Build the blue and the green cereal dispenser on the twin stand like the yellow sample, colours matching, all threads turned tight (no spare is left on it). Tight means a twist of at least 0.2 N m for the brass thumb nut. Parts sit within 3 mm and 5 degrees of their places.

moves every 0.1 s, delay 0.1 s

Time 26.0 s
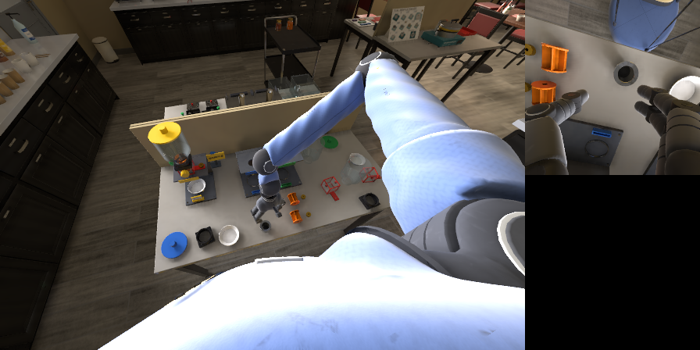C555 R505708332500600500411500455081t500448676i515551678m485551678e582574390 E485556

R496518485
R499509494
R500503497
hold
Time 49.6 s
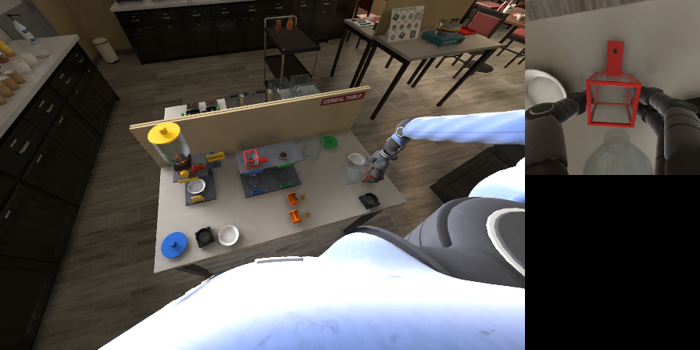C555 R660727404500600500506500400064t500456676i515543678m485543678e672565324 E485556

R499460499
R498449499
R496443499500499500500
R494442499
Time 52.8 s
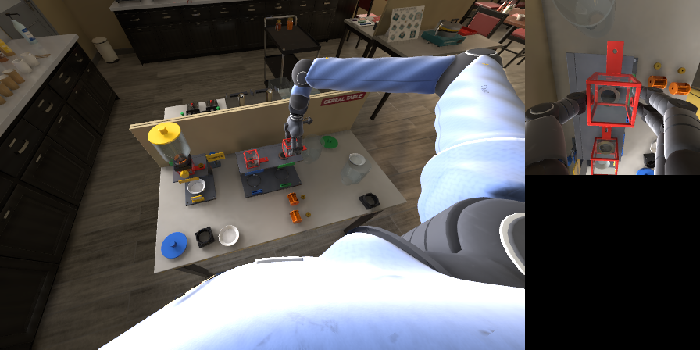C555 R531674411500600500525500403064t500456676i515543678m485543678e625560374 E485556

R490505500
R497502498
R501498499
hold
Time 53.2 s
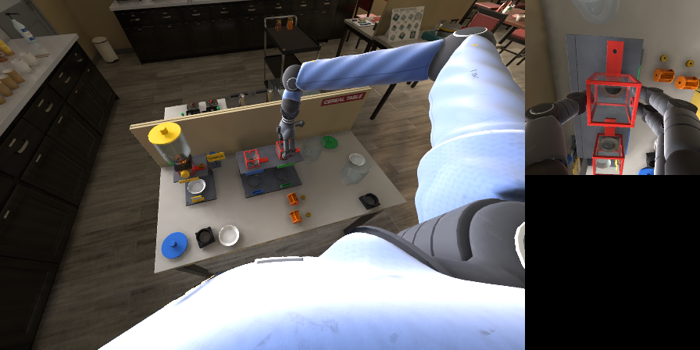C555 R527677412500600500526500403064t500456676i515543678m485543678e622554376 E485556

hold
hold
R498501498500500499500
R499504498499500498500
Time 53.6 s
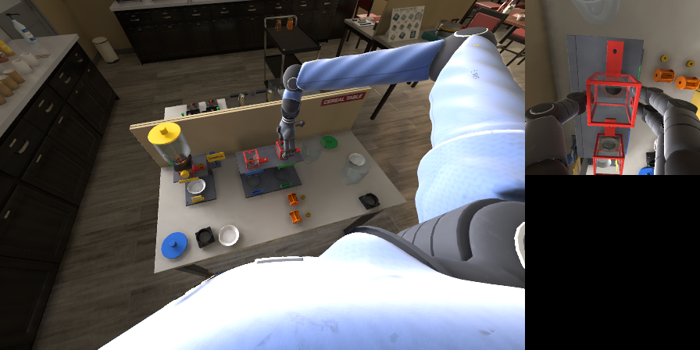C555 R527677412500600500526500403064t500456676i515543678m485543678e621554376 E485556

R500504498
R500502499500500499500
hold
R498499499
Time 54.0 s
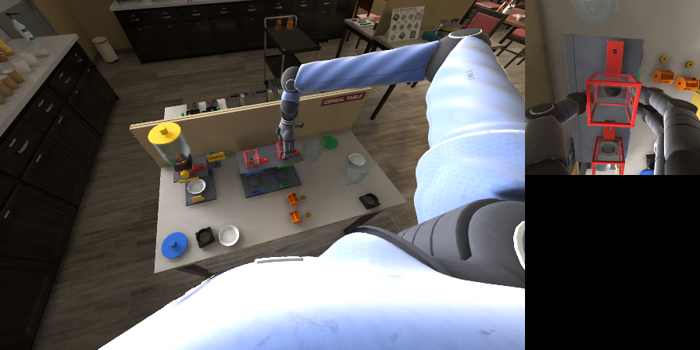C555 R527679412501600499526499403064t500456676i515543678m485543678e620555377 E485556

R498499498
R498500498
R499499497
R500500497
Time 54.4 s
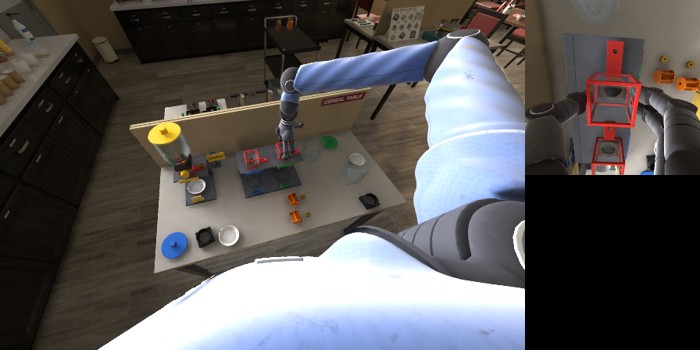C555 R527679412502600499526499403064t500456676i515543678m485543678e620555377 E485556

R500503498
R500506499
R499507499
R499506499
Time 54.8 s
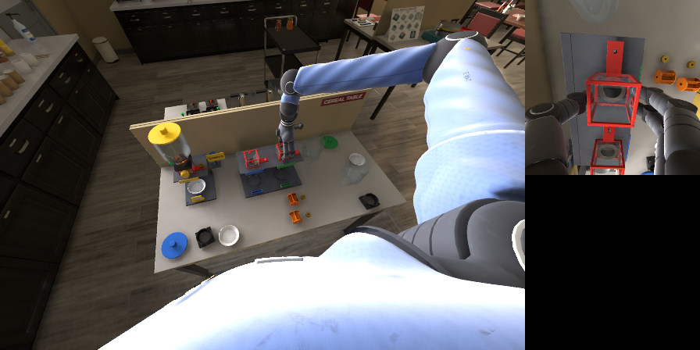C555 R527681411502600499526499403064t500456676i515543678m485543678e620557377 E485556

R499503500
hold
hold
R499499499t500517497i500486498m500487498
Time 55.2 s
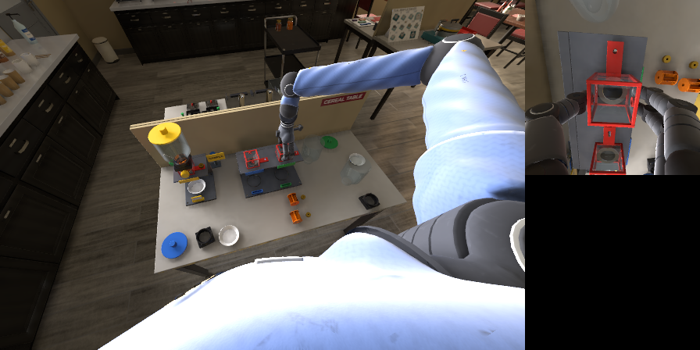C555 R527683412501600500526499403064t500456676i515543678m485543678e619558377 E485556

Rt500506499i500495499m500495499
Rt500499500i500501500m500501500
R499497499t500498500i500502500m500502500
R499492499t500497500i500503500m500503500
R499485499t500496500i500504500m500504500e501492500
R499478498e501481500
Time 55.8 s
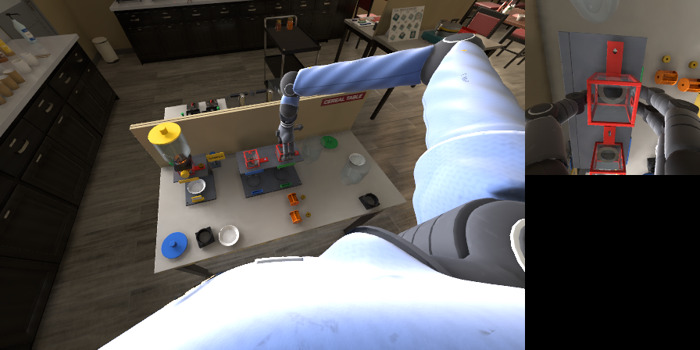C555 R527682412501600499526499403069t500454676i515545678m485545678e619557377 E485556

R499474498m500502500e500475500
R499476499e499477500
R499484498
R500492499
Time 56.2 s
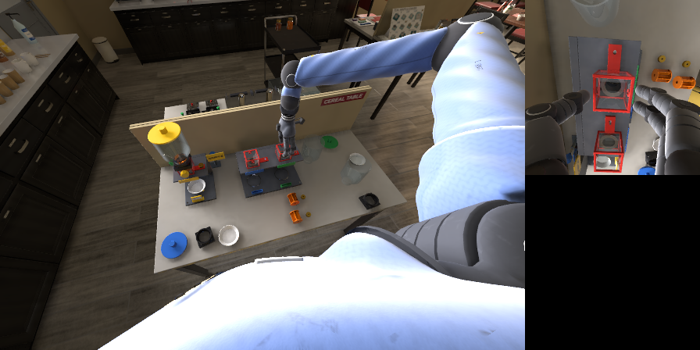C555 R527672412501600500526500403075t500451676i515548678m485548678e620547377 E485556

R500496499
R499498499
hold
hold
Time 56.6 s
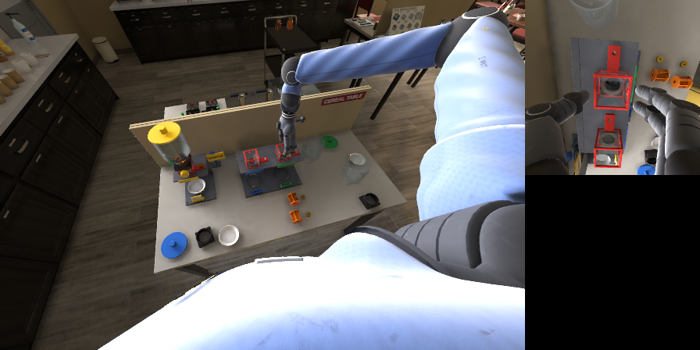C555 R527670412501600499526499403075t500451676i515548678m485548678e620546377 E485556

hold
hold
R499498498
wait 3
R506493494t500508500i500492500m500492500
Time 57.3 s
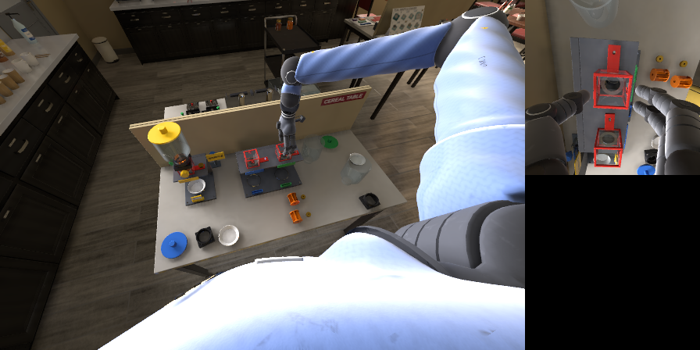C555 R527670411502600499526499403075t500451676i515548678m485548678e620546377 E485556

R514487489t500512500i500488500m500488500
R527486481500498500500t500512500i500488500m500488500
R537491473500495500500t500502500i500498500m500499500
R542502470500494500500t500509499i500493499m500494499
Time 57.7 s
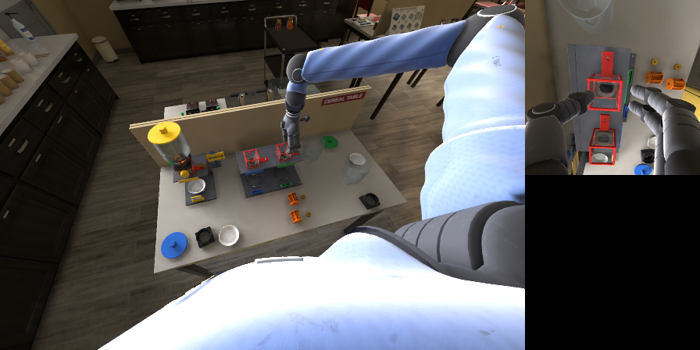C555 R533666407502600500527499404056t500461676i515539678m485538678e627544372 E485556

R541513469500493500500t500501500i500499500m500499500e540507471
R533526470499492500500t500509499i500492499m500492499
R525535470500492500500t500500501i500498501m500498501
R517542470500492500500t500505500i500496500m500497500
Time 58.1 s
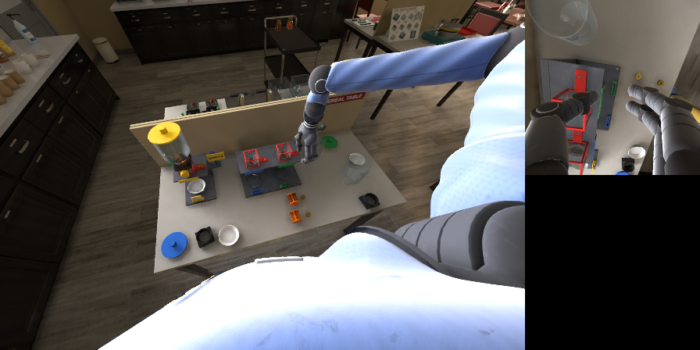C555 R549672395501600500537500407047t500465676i515535678m485535677e642547362 E485556

R512544470500492500500t500497501i500501501m500501501
R508546471500492500500i500501500e508523493
R506547471500493501500e504520495
R504547473501494501500t500499500
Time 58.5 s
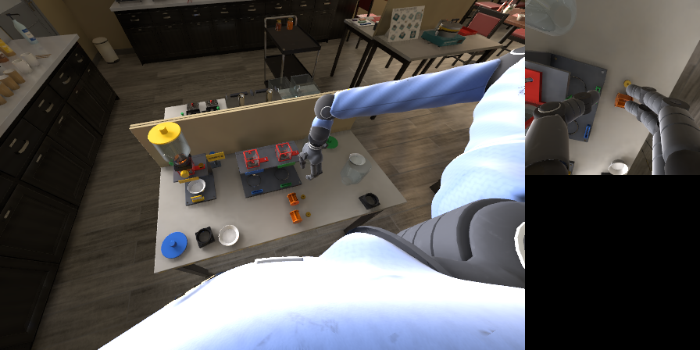C555 R556691383501600500548499412045t500466677i515533678m485533678e647557357 E485556

R502547476501495500500
R501548480
R501545485
R501535490e497519500
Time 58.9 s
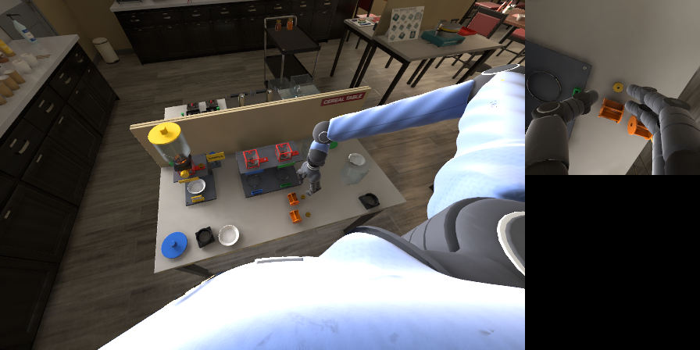C555 R557713373501600500554499416046t500465677i515533678m485534678e645568358 E485556

R500524494e498513500
R499510498e500506499
hold
R499499499
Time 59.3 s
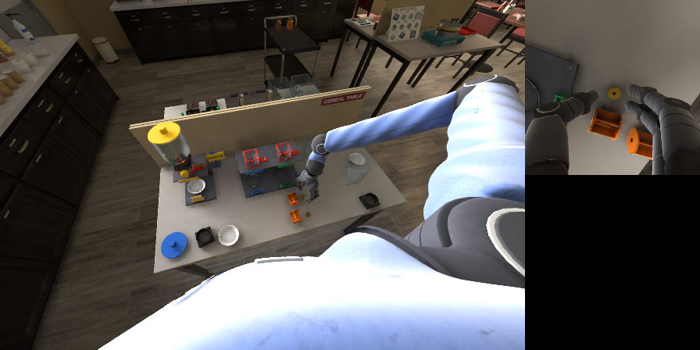C555 R557724370501600500554499416046t500465677i515533678m485534678e643573359 E485556

hold
hold
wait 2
R500498500
hold
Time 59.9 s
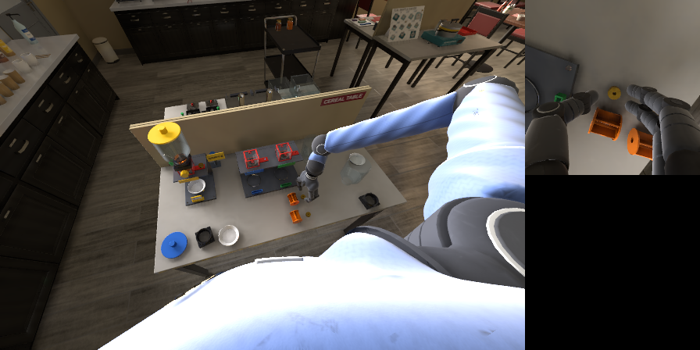C555 R557724370501600500554500416046t500465677i515533678m485534678e643574359 E485556

hold
hold
R498507497500499501500t500505500i500495500m500495500
R496515496
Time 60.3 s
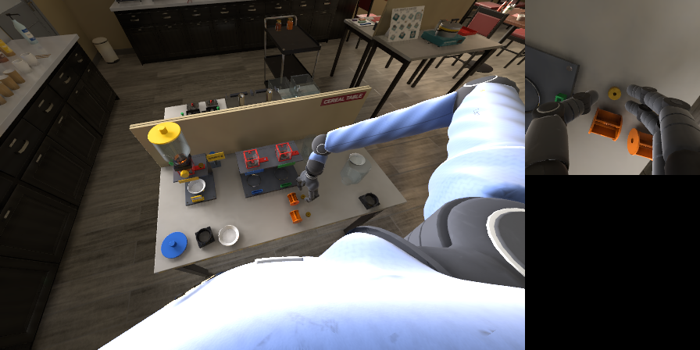C555 R557725371501600500554500416046t500465677i515533678m485534678e643573359 E485556

R497518497t500505500i500495500m500495500
R498515498t500505500i500495500m500495500
R499508498t500505500i500495500m500495500
Rt500505500i500495500m500495500
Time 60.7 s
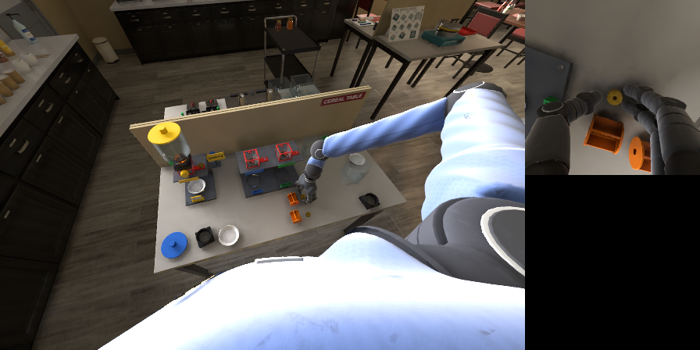C555 R557732370500600500555500416031t500473677i515526678m485526678e641578359 E485556

Rt500505500i500495500m500495500
Rt500505500i500495500m500495500
Rt500505500i500495500m500495500
Rt500505500i500495500m500495500
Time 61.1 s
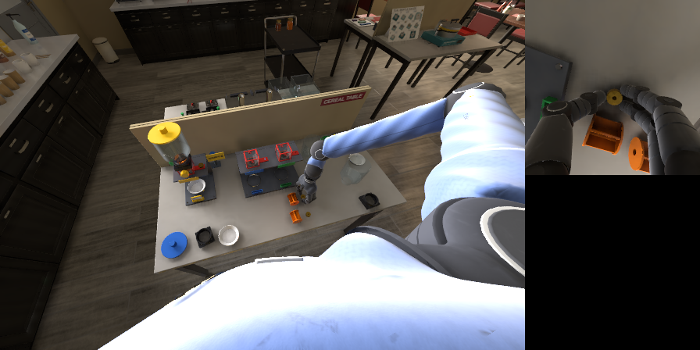C555 R557732370500600500555500416021t500478676i515521678m485522678e641578360 E485556

Rt500505500i500495500m500495500
Rt500501500i500499500m500499500
Rt500508497i500494498m500494498
Rt500516493i500488495m500488495
Rt500521490i500484493m500484493
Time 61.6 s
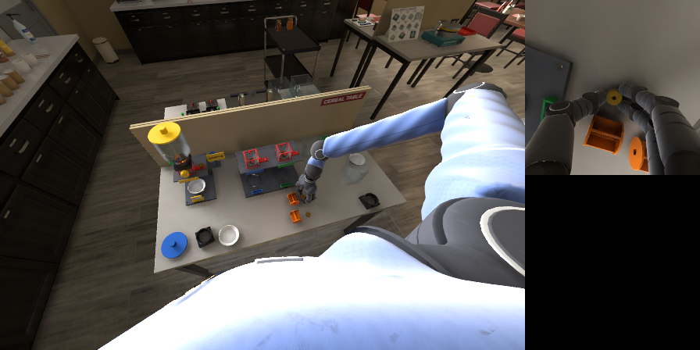C555 R557732370500600500555500416017t500480677i515519678m485519678e642578360 E485556

hold
R499498499t500520491i500484494m500484494
R499494499
R500487500
